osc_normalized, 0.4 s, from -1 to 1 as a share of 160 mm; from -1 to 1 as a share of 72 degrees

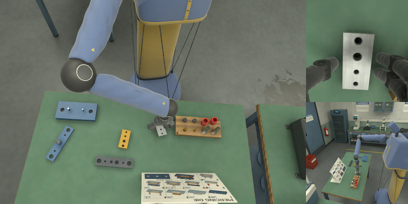R 631 -121 26, -1 0 -100, -12 99 0, 65, tips 0 -45 176, 15 43 178, -15 43 178. Base. Camera 1015 -320 1323, -39 13 -91, 15 99 7

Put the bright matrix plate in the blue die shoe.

[-0.005, -0.002, -0.041, 0.000, 0.000, 0.000, 0.13, 0.000, 0.000, 0.000, 0.000, 0.007, 0.004, 0.000, 0.000, 0.000, 0.000, 0.000, 0.000]
